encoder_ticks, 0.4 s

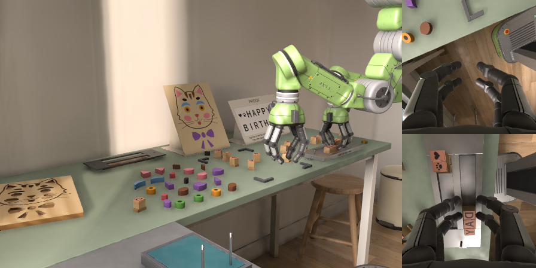R joints -47 -16 21 100 118 145 -5, 288 -5 800, -2 -13 -99, -99 14 0, 28, tips 18 -22 147, 18 22 147, -18 22 146, -18 -22 146. L joints 64 -17 37 96 114 155 109, 224 497 872, 0 0 -100, -50 -86 0, 28, tips 18 22 147, 18 -22 147, -18 -22 146, -18 22 147. Torso joints 745. Base. Camera -296 1433 1170, 65 -73 -22, -75 -66 0
1518,1867,2289,3182,3388,3695,1996,28,18,-22,147,18,22,147,-18,22,146,-18,-22,146,2780,1852,2466,3142,3341,3816,3288,28,18,22,147,18,-22,147,-18,-22,146,-18,22,147,745,0,0,2048

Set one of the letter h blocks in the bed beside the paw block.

1537,1845,2355,3174,3322,3772,1910,28,18,-22,147,18,22,147,-18,21,146,-18,-22,146,2780,1852,2466,3142,3341,3816,3288,27,18,21,147,18,-21,146,-18,-22,147,-18,21,147,745,0,0,2048
